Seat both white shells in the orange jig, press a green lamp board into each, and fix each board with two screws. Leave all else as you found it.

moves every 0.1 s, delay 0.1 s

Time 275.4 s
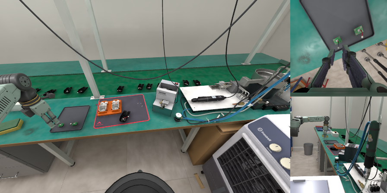C541 R380619334500600500594500466020e411565250

R500512500
R500510500
R500506500
hold
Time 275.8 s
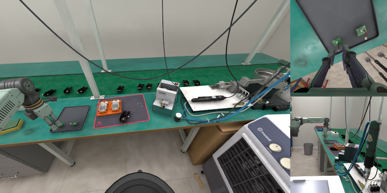C541 R380624334500600500594500466020e411567250

hold
R500500500501501500480
hold
R500500500500500500500
hold
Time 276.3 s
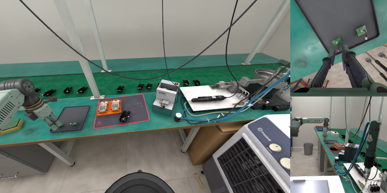C541 R379624334500600500594500466012e411568249

hold
hold
hold
hold
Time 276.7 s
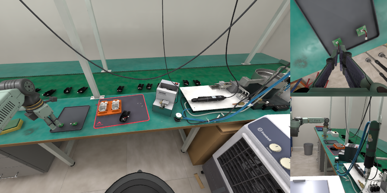C541 R379624334500600500594500466004e411567249

hold
hold
R500488500
R502476501
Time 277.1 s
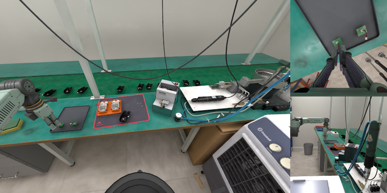C541 R380623334500600500594500466004e411567249

R514468506
R529471512500499500500
R543481518
R551493521499499500500
